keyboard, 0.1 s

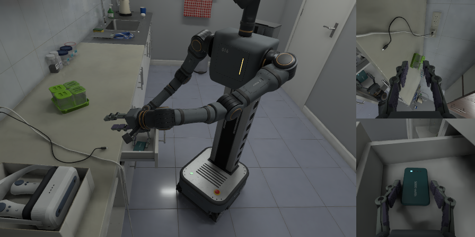R -180 938 949, -13 57 -81, -99 0 16, 71. L -215 504 621, -85 40 35, -43 -90 -1, 36. Camera 1537, 4 60 80, 100 -6 0

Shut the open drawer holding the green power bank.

R> r7 w1
